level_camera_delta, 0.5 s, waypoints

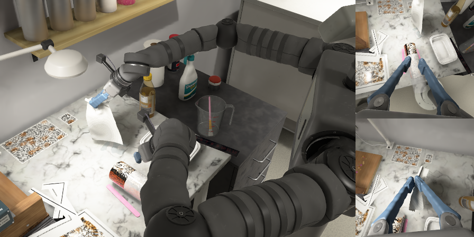R -243 781 975, -62 77 17, 27 0 96, 1. L -53 760 713, -32 79 53, 85 0 52, 22. Camera 1047, 4 65 76, 100 -6 0

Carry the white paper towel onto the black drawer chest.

R486508488500500500499 L499501500500501500500
